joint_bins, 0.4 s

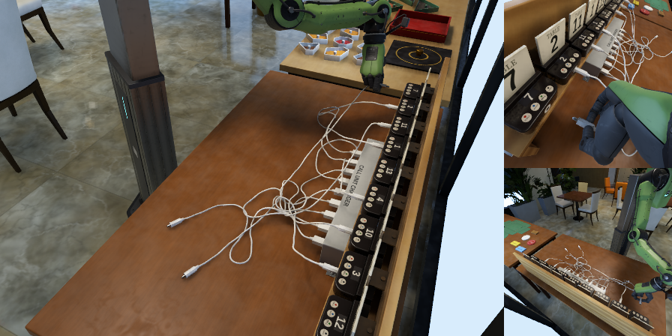R joints 28 27 60 -95 137, 509 -475 926, 37 -4 -93, -78 -55 -29, 0, tips 17 36 106, 19 56 108, 6 45 63, -10 43 56. Torso joints 872. Base. Camera -400 -1205 1536, 40 65 -65, 86 -52 1

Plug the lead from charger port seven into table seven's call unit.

151 129 83 152 128 0 128 128 128 128 128 128 128 128 128 128 128 128 128 128 128 128
